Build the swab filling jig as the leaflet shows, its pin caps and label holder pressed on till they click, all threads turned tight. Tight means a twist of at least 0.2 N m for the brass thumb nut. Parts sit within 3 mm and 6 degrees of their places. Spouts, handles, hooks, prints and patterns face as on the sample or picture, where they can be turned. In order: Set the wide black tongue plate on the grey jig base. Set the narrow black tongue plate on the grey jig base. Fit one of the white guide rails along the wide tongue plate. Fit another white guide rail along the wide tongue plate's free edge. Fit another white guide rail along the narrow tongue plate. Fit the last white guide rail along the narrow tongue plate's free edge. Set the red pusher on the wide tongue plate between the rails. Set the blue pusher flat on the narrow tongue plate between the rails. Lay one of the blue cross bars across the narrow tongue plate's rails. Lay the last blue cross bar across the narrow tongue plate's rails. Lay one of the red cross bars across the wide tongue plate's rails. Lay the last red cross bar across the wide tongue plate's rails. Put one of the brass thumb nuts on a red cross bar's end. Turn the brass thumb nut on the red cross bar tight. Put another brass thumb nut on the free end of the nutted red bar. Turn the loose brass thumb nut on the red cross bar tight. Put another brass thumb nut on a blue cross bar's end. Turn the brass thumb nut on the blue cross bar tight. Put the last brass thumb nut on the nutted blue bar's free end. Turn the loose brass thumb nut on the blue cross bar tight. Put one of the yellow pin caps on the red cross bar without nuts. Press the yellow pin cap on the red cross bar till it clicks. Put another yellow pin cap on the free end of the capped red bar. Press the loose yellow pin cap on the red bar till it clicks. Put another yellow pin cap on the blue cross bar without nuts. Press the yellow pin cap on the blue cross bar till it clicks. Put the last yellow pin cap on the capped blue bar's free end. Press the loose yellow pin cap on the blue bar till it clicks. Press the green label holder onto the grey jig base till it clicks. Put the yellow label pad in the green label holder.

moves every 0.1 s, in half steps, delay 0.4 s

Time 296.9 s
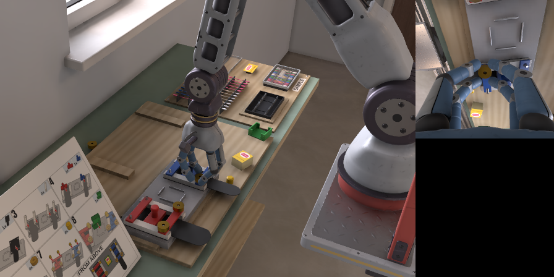C534 R504710512501600500408501539010t519487646i518513647m482514646r482486646e527555502

R500500500500374500500
R500500500500374500500
R500500500500374500500
R500500500500374500500t500501500i500498500m500499500r500501500
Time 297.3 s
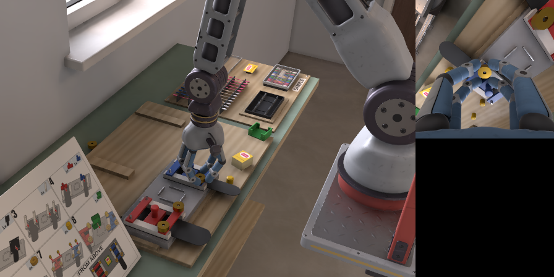C534 R504710512501600500411501454010t519487646i518513647m482514646r482486646e527555501

R500502500500374500500t500504500i500495500m500496500r500505500
R500504500500376500500i500495500
R500506500500376500500t500504500i500495500m500496500r500505500
R500506500500382500500t500504500i500494500m500495500r500505500
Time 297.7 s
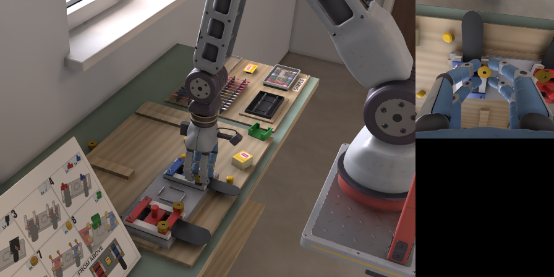C534 R504710512500600500481500402010t519487646i518513647m482514646r482486646e527555501

R500504500500424500500t500504500r500505500
R500502500502470501500t500504500i500499499m500495500
Rt500502499i500494497m500496498r500505498
Rt500507496i500485493m500488494r500513494
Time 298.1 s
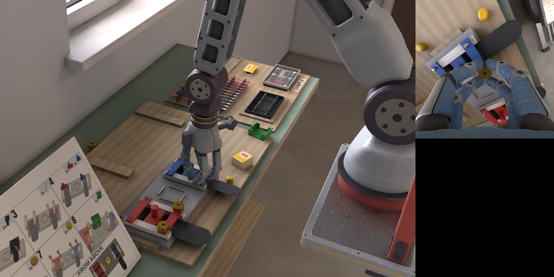C534 R504710512500600500564500423001t519491646i518508647m482510646r482491647e527556502

R500500500500506500500t500511494i500479490m500483491r500518490
R500500500500542500500t500514493i500475487m500479489r500523488
R500500500500582500500m500479488r500523487
R498500499500604500500t499515492i500474485m500477487r500524486
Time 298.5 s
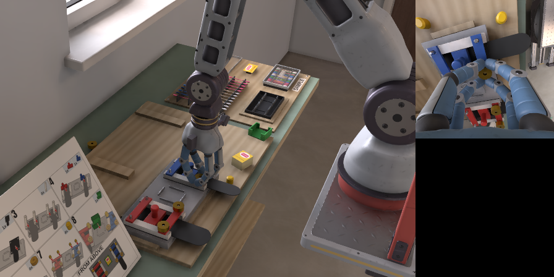C534 R504711512500600501580501440000t519494646i518508647m482507647r482494647e526556502

R498500499500610500500t499516491i500474484m500476486r500525485
R500500500500610500500t499518489i500472481m500473483r500527482
R500500500499610502500t500519488i500470480m500472482r500528481
R500498500499610502500
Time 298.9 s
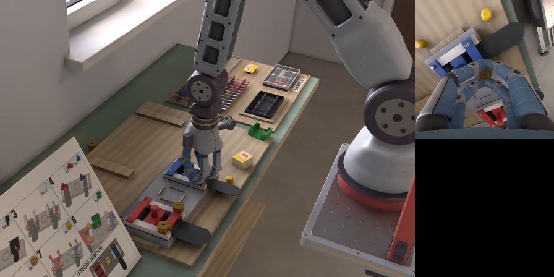C534 R504711512500600501552501414000t519496645i518503646m482504645r482497645e526556502

R500498500500610500500t500518490i500473483m500475485r500526484
R500500500498608499500t499516491i500475484m500477486r500524485
R500500500500608500500t499513493i500479487m500481489r500520488
R500500500500610500500
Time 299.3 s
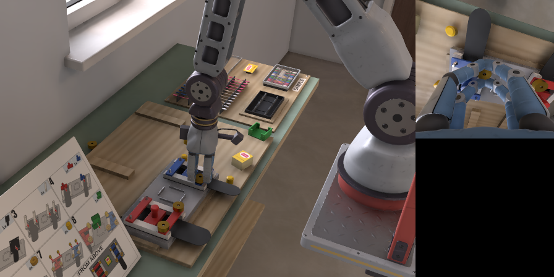C534 R504711512500600501477501403000t519496645i518503646m482504645r482497645e526556502

R500500500500610500500t500515492i500477486m500479488r500522487
R500500500499610502500
R500498500500610500500t500518491i500474484m500476486r500524485
R500500500500610500500t499520489i500471482m500473484r500527483
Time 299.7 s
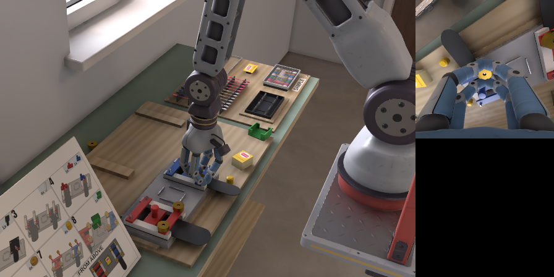C534 R504711512501600500415501447000t519495645i518503646m482504645r482497645e526556502

R500500500500608500500t499521488i500470480m500471482r500528482
R501500498500608500500t499519489i500472482m500474484r500525484
R501500498500610500500t500518490i500474484m500476486r500523486
R501500498500610500500t500516492i500476486m500478488r500521488
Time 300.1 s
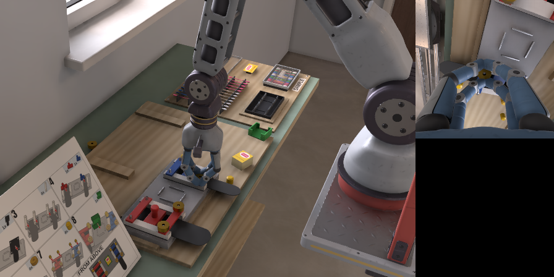C534 R504711512501600500402501522000t519494646i518504646m482505645r482497645e526556502

R500500500500610500500t500518490i500473483m500474485r500524485
R500500500500608500500t499520488i500470480m500471482r500527482
R498500499499608502500t499519490i500472483m500472484r500525484
R498500499499610502500t499517491i500475485m500475486r500523486
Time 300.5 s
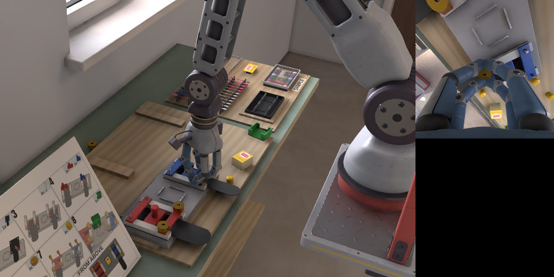C534 R504711512500600500446501584000t519494646i518504646m482506646r482497645e526556502

R500500500500610500500i500476486m500476487r500522487
R500500500500610500500t500518490i500473483m500473484r500525485
R498500499500610500500t500517491i500475485m500475486r500523486
R498500499500610500500t500515492i500477487m500477488r500520488
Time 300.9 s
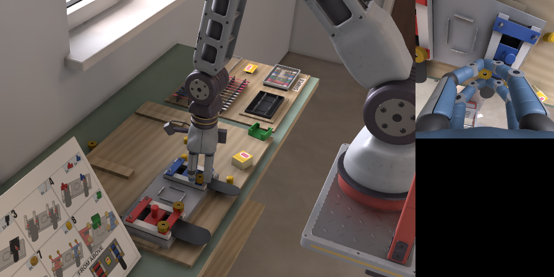C534 R504711512500600499520501598000t519494646i518504646m482507646r482497646e526556502

R498500499500602500500
R500500500500566500500
hold
hold
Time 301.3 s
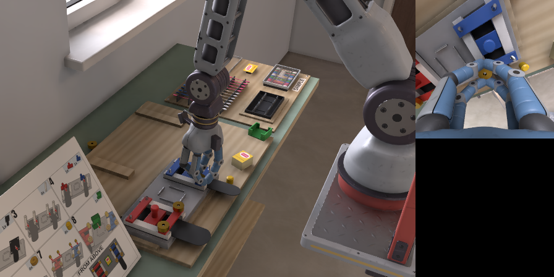C534 R504711512499600499583501556000t519494646i518504647m482507646r482497646e527556502

hold
Rt499513493i500480488m500480489r500518489
Rt499505496i500492494m500491494r500507495
Rt500495500i500506499m500503499r500494500
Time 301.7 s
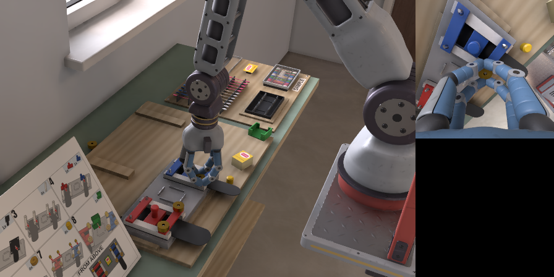C534 R504711512499600500598501520000t519494646i518504647m482507646r482497646e526556502

Rt500492501i500511501m500508501r500490501
Ri500510501m500507501
Ri500509502m500506501r500493501
Rt500499500i500504500m500502500r500497500
Ri500501500r500499500
R500498500500478500500
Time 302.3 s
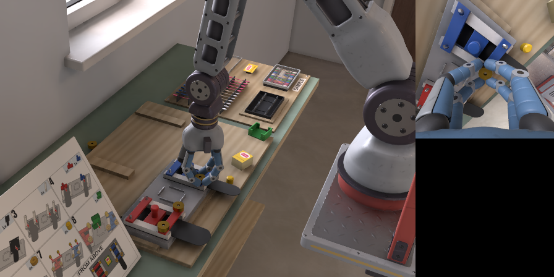C534 R504711512499600500598501520006t519488646i518510646m482511646r482490646e526556502

R500496500500438500500i500499500
R500494500500406500500
R500494500502392501500
R500496500502390501500
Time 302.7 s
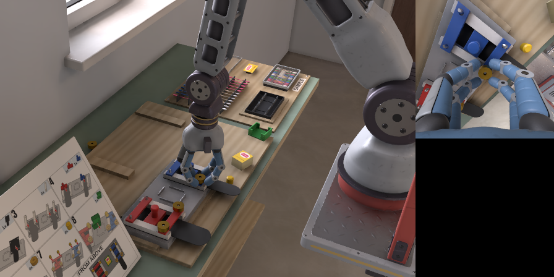C534 R504711512499600500598501521013t519486647i518515647m482514646r482486646e526556502

R500498500500392500500
R500500500501392498500
R500500500500392500500
R500500500500414500500t500496500i500504500m500504500r500496500
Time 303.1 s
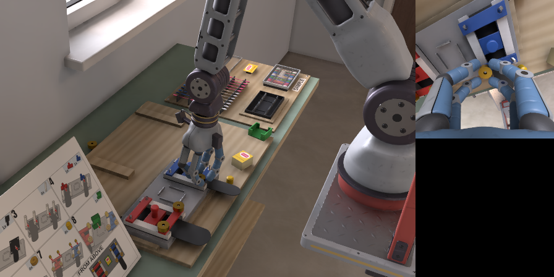C534 R504710512499600500564501577013t519486647i518514647m482514646r482486646e527555502

R500500503500456500500
R500500500i500503500r500497500
hold
R501498498500500500500t500497500i500503500m500503500r500497500
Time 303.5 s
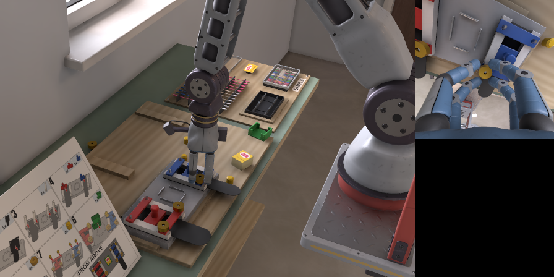C534 R504710512500600499494501600013t519485647i518514647m482514646r482486646e527555502

R504492501t500494500i500506500m500506500r500494500
R512492501
R522498504
R525508504
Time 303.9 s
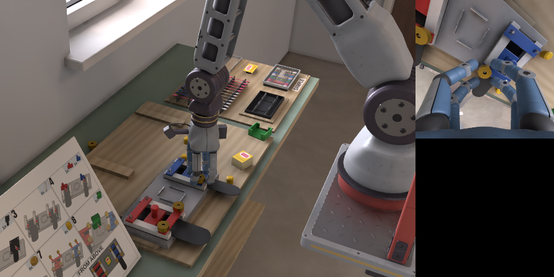C534 R504710512500600500483500599020t519482647i518518647m482518647r482482646e527555502

R518516503
R509516502t500504500i500496500m500496500r500504500
Rt500505500i500495500m500495500r500505500
R500502500t500505500i500495500m500495500
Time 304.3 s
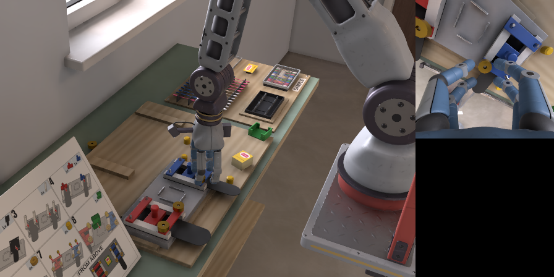C534 R507709512500600500483500599031t519476647i518523647m482524647r482477647e529554502

Rt500505500i500495500m500495500r500505500
Rt500505500i500498500m500495500r500505500
Rt500501500i500500499m500495500r500505500
Rt500500499i500500499m500495500r500505500
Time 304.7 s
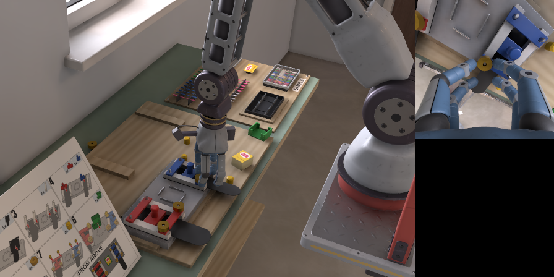C534 R509711512500600500483500599024t519480647i518520647m482520647r482480647e528556504

Rm500495500r500505500
Rm500495500r500505500
Ri500500501m500495500r500505500
Rm500495500r500505500
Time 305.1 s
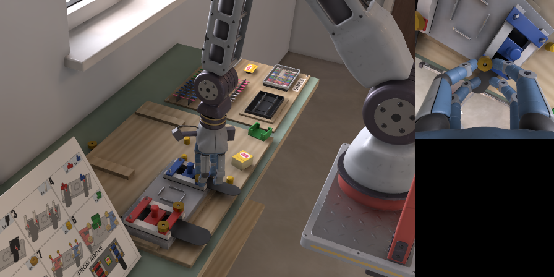C534 R509711512500600500483500599022t519482647i518520647m482515647r482485647e528556504

Rm500495500r500505500
Rt500505499i500491497m500492497r500508497
Rt500517493i500474488m500477486r500523486
Rt500527486i500461477m500465474r500535474
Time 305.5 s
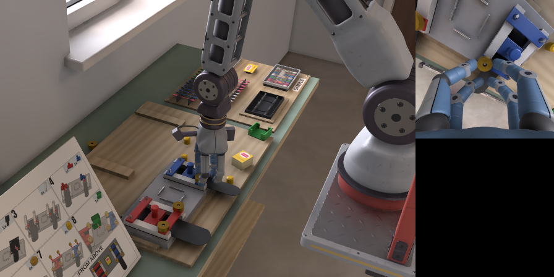C534 R509711512500600500483500599023t519481646i518520647m482509647r482491647e528556504

Rt500529484i500459475m500463471r500537471
Rt500530484i500459475m500463472r500537472
Rt500529484
hold
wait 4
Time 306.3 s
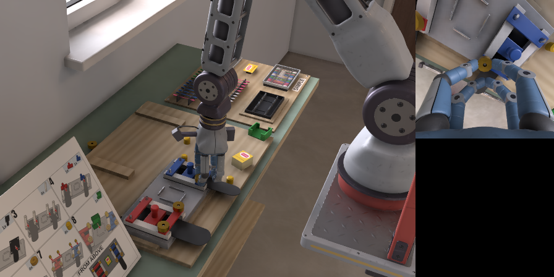C534 R509711512500600500483500598017t519484646i518517646m482505645r482495645e527556504

R500496500
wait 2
R500498497500516500500
R499500494500532500500
R499500494500540500500
R499502494500540500500
R499502494500540500500
R499502494500540500500
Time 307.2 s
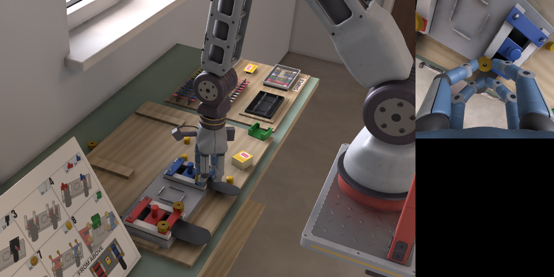C534 R509711512500600500486500599017t519484646i518517646m482505645r482495645e527556504

R499502494500540500500
R498502493500540500500
R498502493500540500500
R498502493500540500500
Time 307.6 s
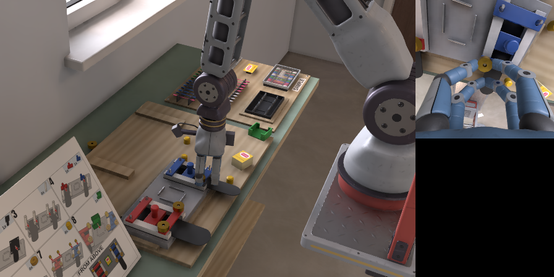C534 R509712511500600500515500599017t518484645i518517646m482505645r482495645e527556503

R496502495500540500500
R496502495500540500500
R496502495500540500500
R496502495500540500500
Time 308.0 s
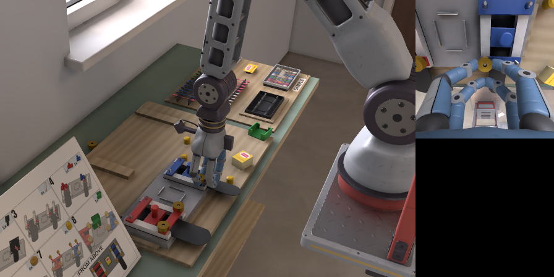C534 R508712510500600500542500591017t518484645i518517646m482505645r482495645e527556502

R496502495500540500500
R495502496500540500500
R495502496498540499500
R495502496498540499500
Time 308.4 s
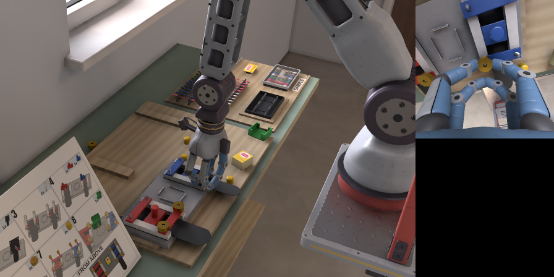C534 R507712508499600500566500575017t518484645i518517646m482505645r482495645e526556501

R495502496500540500500
R495502496500538500500
R497502498500530500500
R498502499500520500500
